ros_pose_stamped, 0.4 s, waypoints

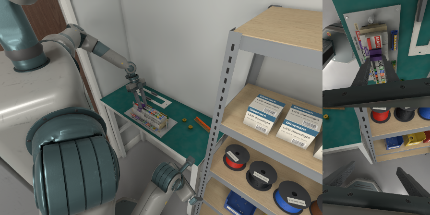R 371 -163 133, 46 12 -88, 3 -99 -12, 128. L 443 464 93, 6 -34 -94, 94 33 -6, 35. Base. Camera 122 -442 883, 34 67 -66, 87 -49 -5
right_pose: {position: {x: 0.3708, y: -0.1626, z: 0.1332}, orientation: {x: -0.969, y: 0.000, z: -0.240, w: 0.061}}
right_gripper: {position: 0.1280}
left_pose: {position: {x: 0.4427, y: 0.4640, z: 0.0931}, orientation: {x: 0.566, y: 0.805, z: -0.125, w: 0.126}}
left_gripper: {position: 0.0349}
base: {forward: 0.0000, left: 0.0000, turn_left: 0.000}

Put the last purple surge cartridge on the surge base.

right_pose: {position: {x: 0.3711, y: -0.1622, z: 0.1333}, orientation: {x: -0.969, y: 0.000, z: -0.239, w: 0.061}}
left_pose: {position: {x: 0.4422, y: 0.4641, z: 0.0717}, orientation: {x: 0.566, y: 0.805, z: -0.127, w: 0.122}}
left_gripper: {position: 0.0228}
base: {forward: 0.0000, left: -0.0002, turn_left: 0.000}
